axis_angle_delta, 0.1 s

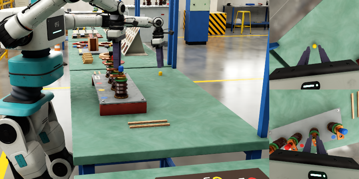R 419 32 175, 0 0 -100, -9 -100 0, 18. L 571 567 64, 10 -2 -100, -17 -99 0, 37. Base. Camera 761 -1531 532, -16 95 -28, 99 17 0

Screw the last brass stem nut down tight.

right position: -0.1 0.1 0.0; rotation: 0.00 0.00 -1.00 28.0; gripper: 0.0
left position: 0.0 0.0 0.0
base: 0.0 0.0 0.0
